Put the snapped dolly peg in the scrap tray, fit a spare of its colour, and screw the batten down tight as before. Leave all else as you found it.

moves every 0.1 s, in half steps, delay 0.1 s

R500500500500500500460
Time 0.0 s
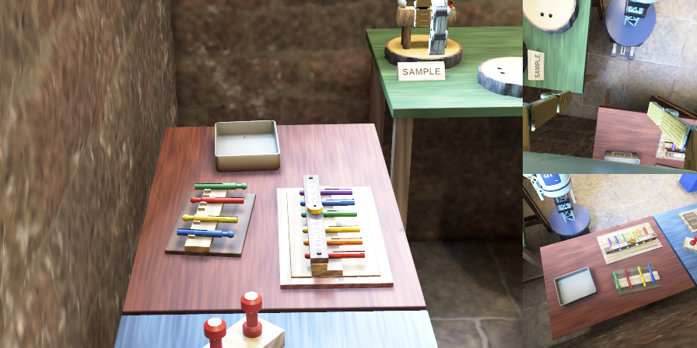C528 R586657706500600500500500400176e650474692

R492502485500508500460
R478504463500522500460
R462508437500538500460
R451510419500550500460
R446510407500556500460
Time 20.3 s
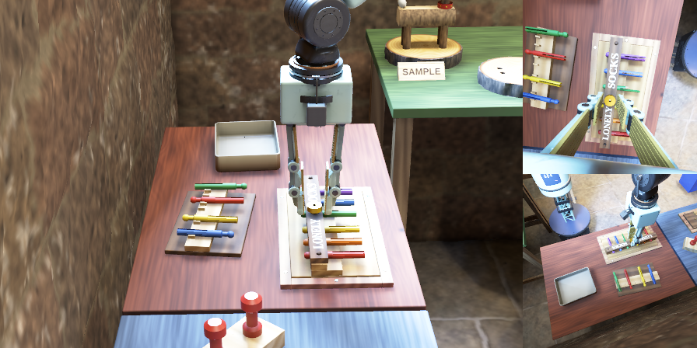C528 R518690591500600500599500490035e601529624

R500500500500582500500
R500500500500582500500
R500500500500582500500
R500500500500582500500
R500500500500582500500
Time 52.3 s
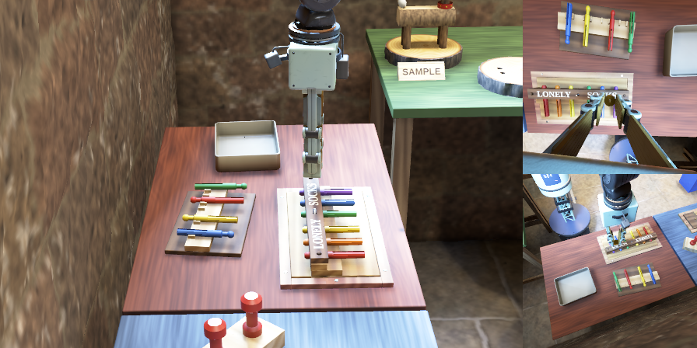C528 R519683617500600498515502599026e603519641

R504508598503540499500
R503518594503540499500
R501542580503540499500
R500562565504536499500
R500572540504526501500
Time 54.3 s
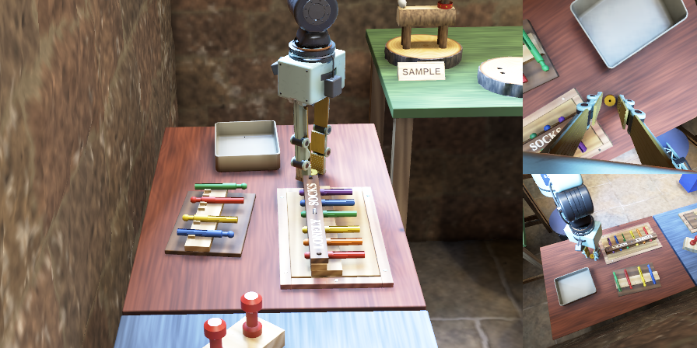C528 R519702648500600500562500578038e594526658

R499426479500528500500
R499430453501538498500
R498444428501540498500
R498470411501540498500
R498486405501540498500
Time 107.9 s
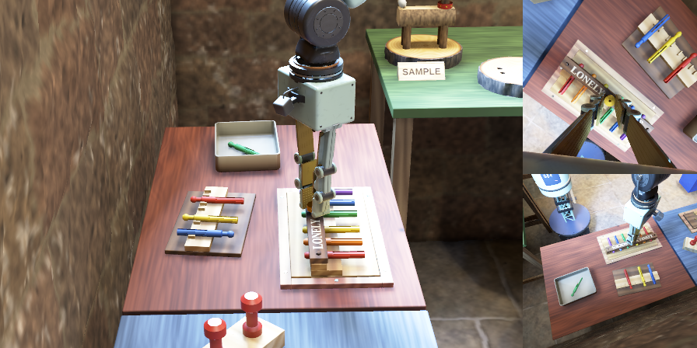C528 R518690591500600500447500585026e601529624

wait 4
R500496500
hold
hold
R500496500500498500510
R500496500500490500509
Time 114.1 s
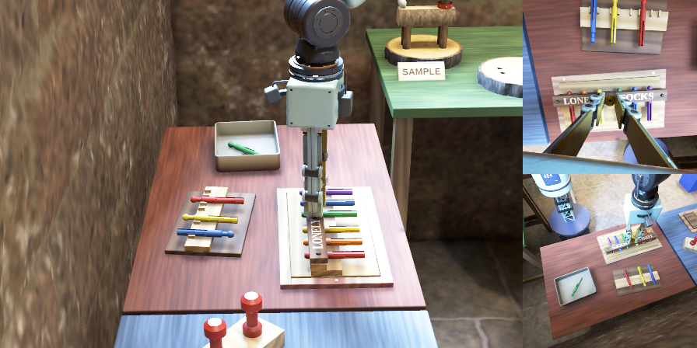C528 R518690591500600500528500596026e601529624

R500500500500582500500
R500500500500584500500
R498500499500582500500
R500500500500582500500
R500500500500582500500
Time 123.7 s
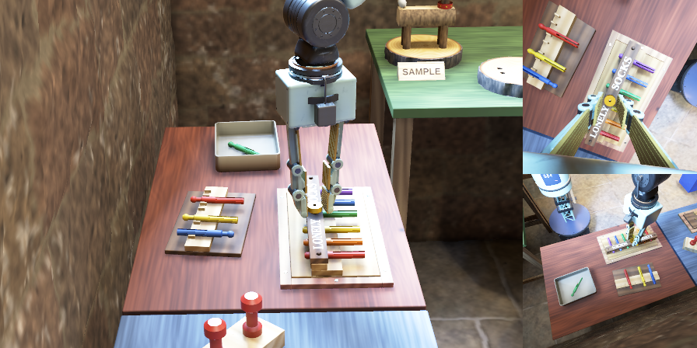C528 R518691591500600500594500535035e601529624

R500500500500420500500
R500500500500418500500
R500500500500418500500
R500498500500418500500
R500500500500418500500
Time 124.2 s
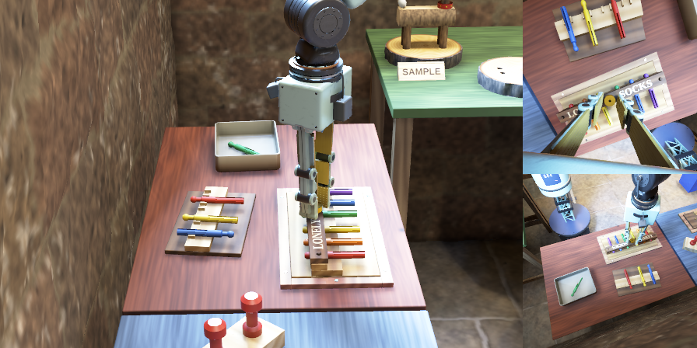C528 R518691591500600500537500593035e601529624

R500500500500418500500
R500500500500418500500
R500500500500440500500
R499500502500472500500
hold
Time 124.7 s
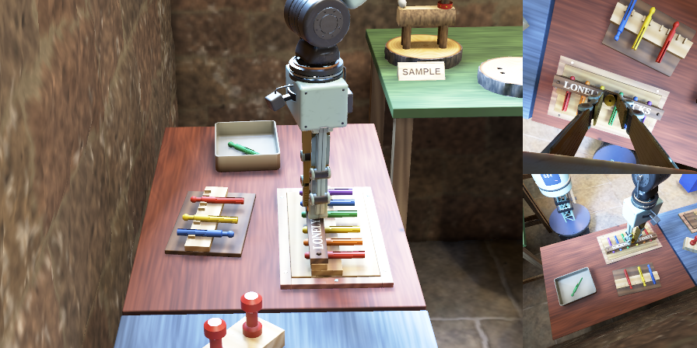C528 R518691591500600500480500598035e601529624

hold
R500500500500502500487
R501500498500504500500
R501500498500510500500
R500500500500536500500
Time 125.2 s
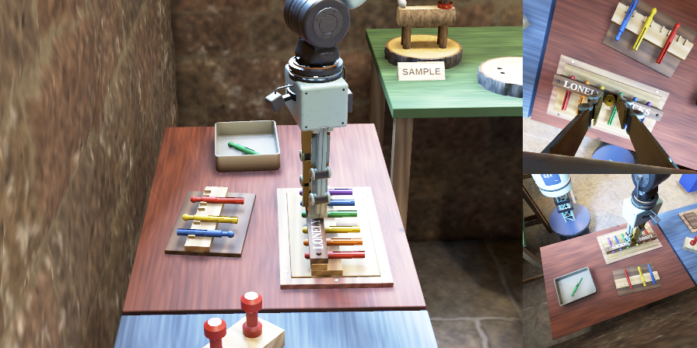C528 R518691591500600500481500598031e601529624

R500500500500566500500
R500500500500580500500
R500500500500582500500
R500500500500582500500
R500500500499584502500
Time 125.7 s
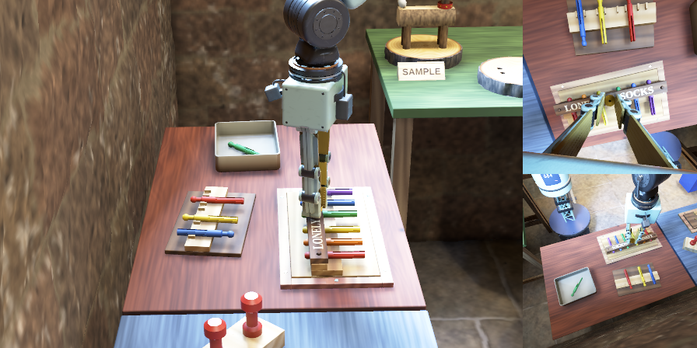C528 R518691591500600500543500590026e601529624

R500500500499582502500
R500500500500582500500
R500500500498582499500
R500500500498582499500
R500500500500582500500
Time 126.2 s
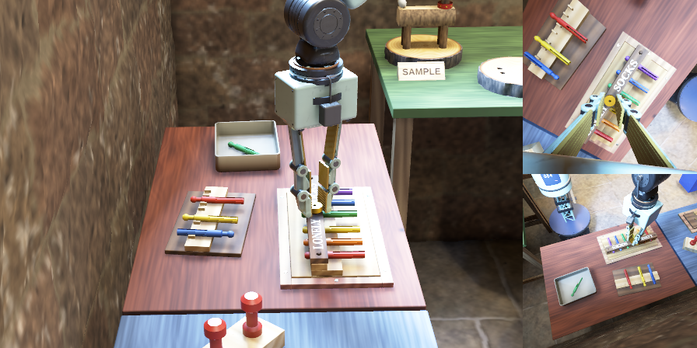C528 R518691591500600500594500535026e601529624

R500500500500582500500
R500500500500582500500
R500500500500582500500
R500500500500582500500
R500500500500582500500
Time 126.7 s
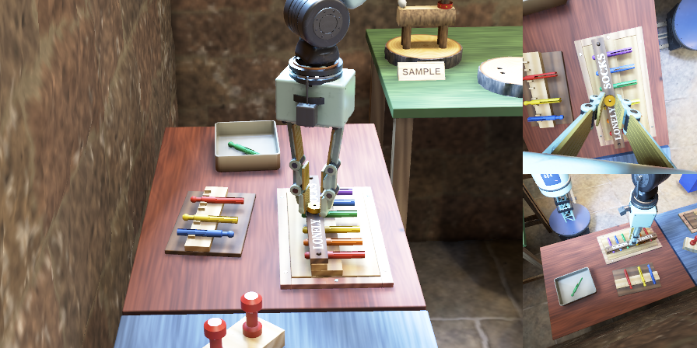C528 R518691591500600500588500453026e601529624

R500500500500582500500
R500500500500582500500
R500500500500582500500
R500500500500582500500
R500500500500582500500
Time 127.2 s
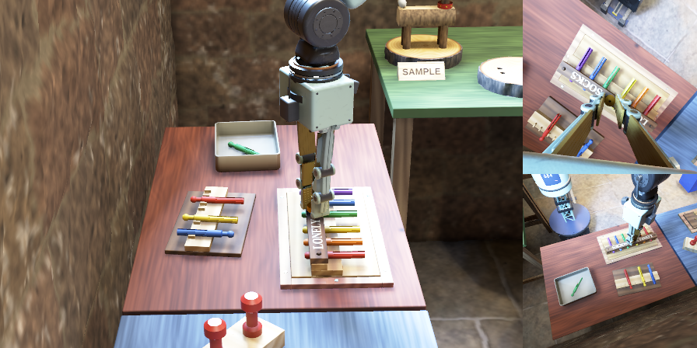C528 R518691591500600500537500407026e601529624

R500500500500580500500
R500500500500582500500
R500500500500582500500
R500502500500582500500
R500502500500582500500
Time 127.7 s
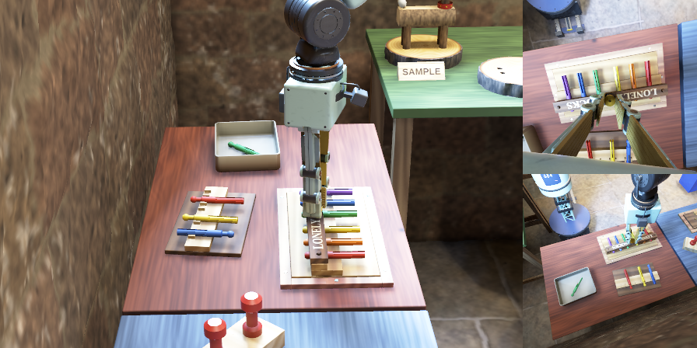C528 R518691591500600500463500407026e601529624

R500502500500582500500
R500502500500582500500
R500502500500582500500
R500502500500582500500
R500502500500582500500
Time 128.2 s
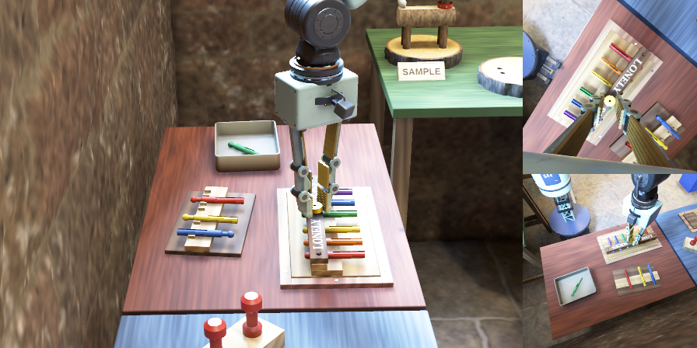C528 R518691591500600500406500467026e601529624

R500502500500582500500
R500502500500582500500
R500502500500582500500
R500502500500582500500
R500502500500580500500
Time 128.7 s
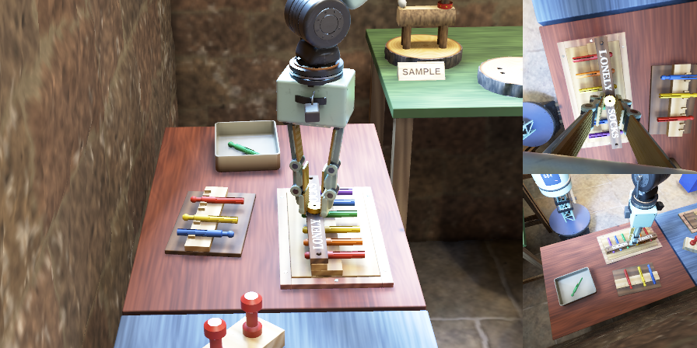C528 R518691591500600500406500535026e601529624

R500502500500582500500
R500502500500582500500
R500502500500560500500
R500502500500528500500
hold
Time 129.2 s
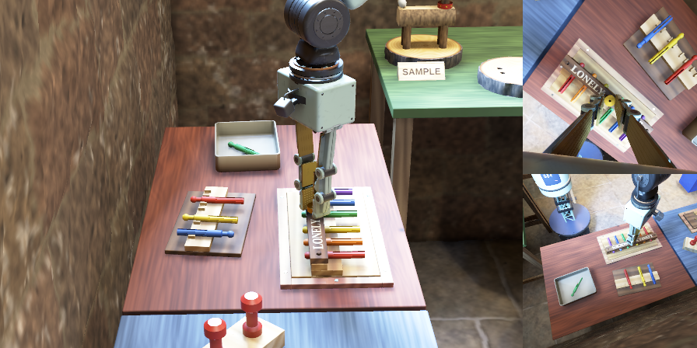C528 R518691591500600500447500585026e601529624

hold
R500502500500496500510
R500502500500490500509
R500502500500462500500
R500502500500432500500
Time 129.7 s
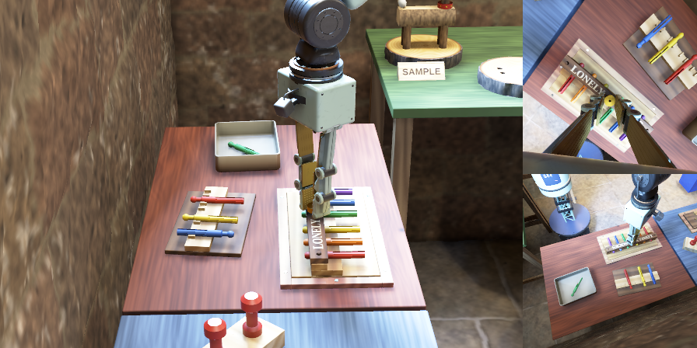C528 R518691591500600500443500582030e601529624

R500498500500418500500
R500498500500418500500
R500500500500418500500
R500500500500418500500
R500500500500418500500
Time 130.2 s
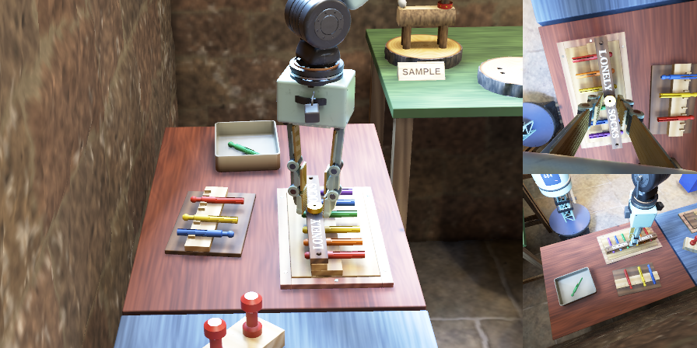C528 R518691591500600500402500521035e601529624

R500500500500418500500
R500500500500418500500
R500500500500418500500
R500500500500418500500
R500500500500418500500
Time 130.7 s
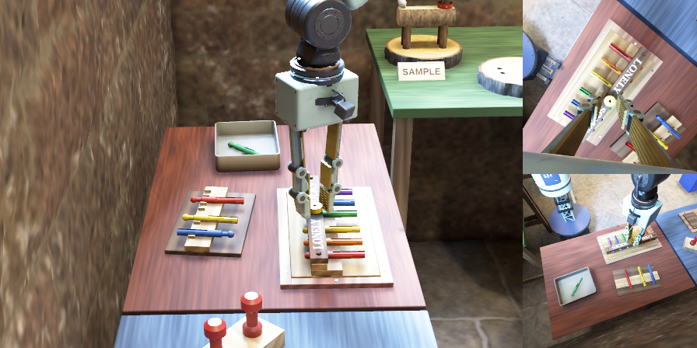C528 R518691591500600500415500447035e601529624

R500500500500420500500
R500500500500418500500
R500500500500418500500
R500500500500418500500
R500500500500418500500
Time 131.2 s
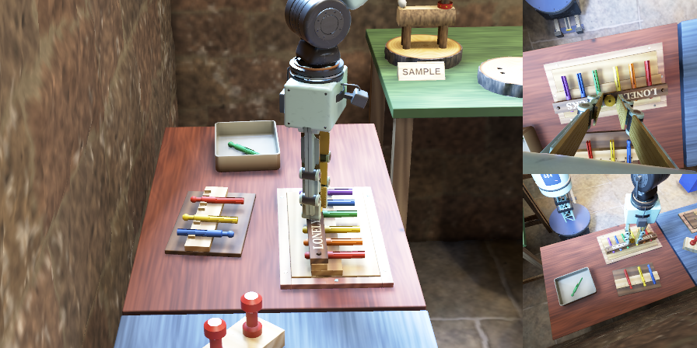C528 R518691591500600500476500403035e601529624

R500500500500418500500
R500500500500418500500
R500500500500418500500
R500500500502418501500
R499500502502420501500
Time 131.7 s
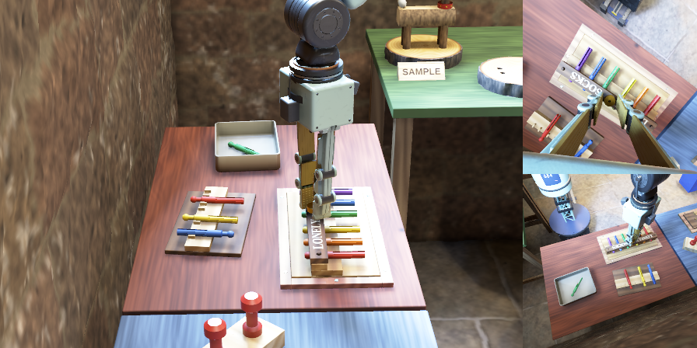C528 R518691591500600500551500414035e601529624

R500500500500420500500
R498500499500418500500
R498500499500418500500
R500500500500418500500
R500500500500418500500
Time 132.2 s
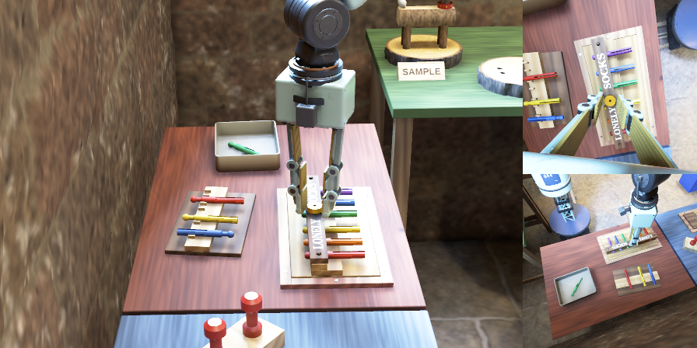C528 R518691591500600500596500473035e601529624

R500500500500418500500
R500500500500418500500
R500500500500418500500
R500500500500418500500
R500500500500418500500
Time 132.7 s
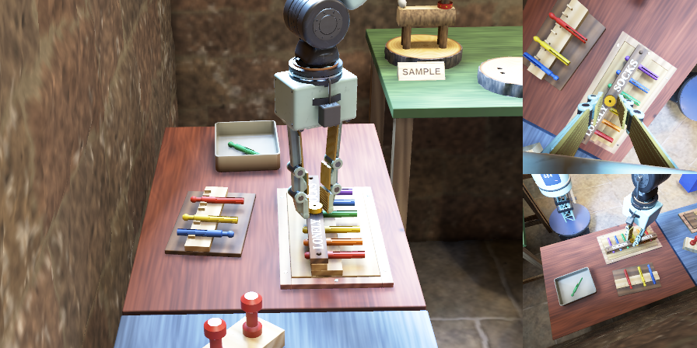C528 R518691591500600500588500548035e601529624

R500500500500418500500
R500500500500418500500
R500500500500420500500
R500500500500420500500
R500500500500418500500
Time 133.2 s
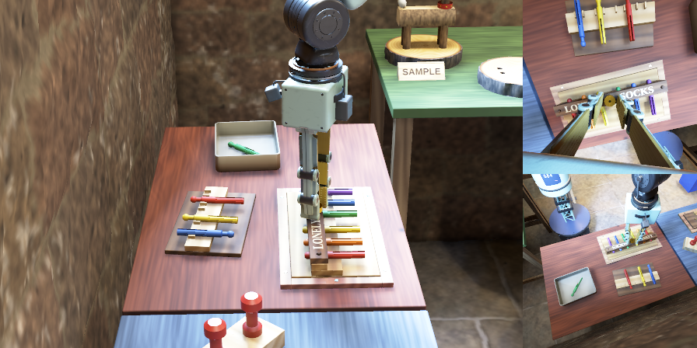C528 R518691591500600500530500595035e601529624

R500500500500418500500
R500500500500440500500
R500500500500472500500
hold
hold
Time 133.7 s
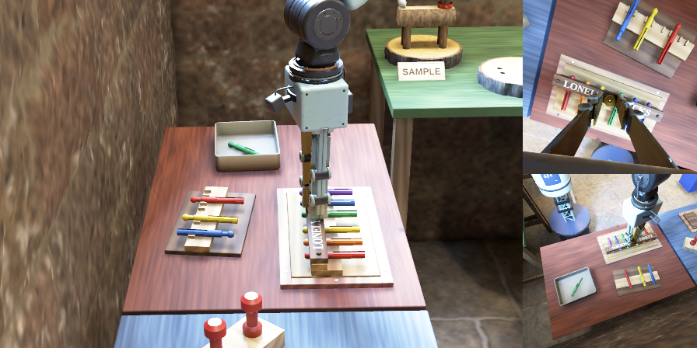C528 R518691591500600500479500598035e601529624

R500500500498504499483
R500500500498510499500
R500500500500532500500
R500500500500554500500
R500500500500566500500
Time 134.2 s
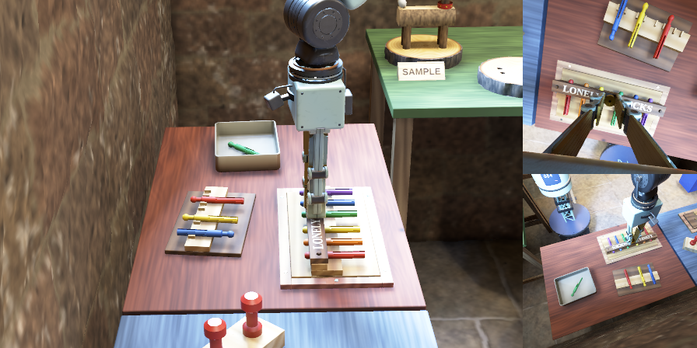C528 R518691591500600500495500600026e601529624

R500500500500570500500
R500500500500570500500
R500500500500568500500
R500500500500568500500
R500500500500568500500
